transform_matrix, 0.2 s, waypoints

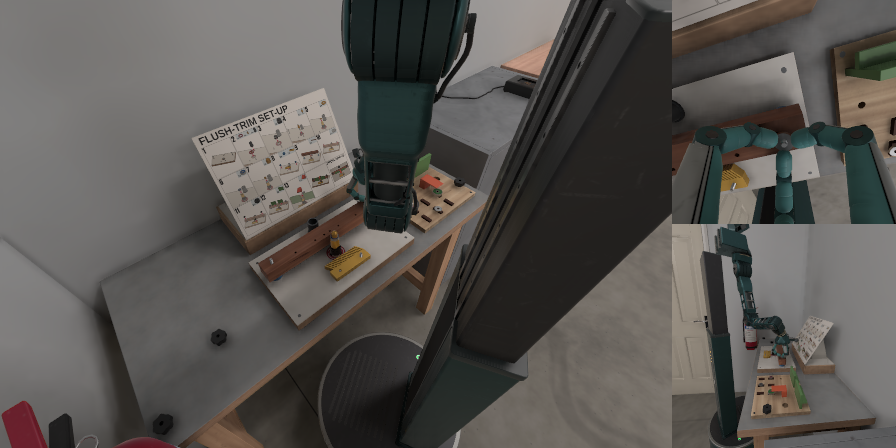R 192 -334 74, 0 0 -100, -97 -25 0, 17, tips 0 -17 137, 15 9 136, -14 8 136. Base. Camera 17 343 709, 27 -63 -72, -94 -35 -5
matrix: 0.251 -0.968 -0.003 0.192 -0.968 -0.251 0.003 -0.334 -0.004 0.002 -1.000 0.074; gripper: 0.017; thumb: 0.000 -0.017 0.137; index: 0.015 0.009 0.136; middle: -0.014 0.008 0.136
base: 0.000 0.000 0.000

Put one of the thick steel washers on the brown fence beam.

matrix: 0.251 -0.968 -0.003 0.192 -0.968 -0.251 0.001 -0.334 -0.002 0.002 -1.000 0.069; gripper: 0.002; thumb: 0.000 -0.014 0.135; index: 0.012 0.006 0.134; middle: -0.011 0.005 0.134
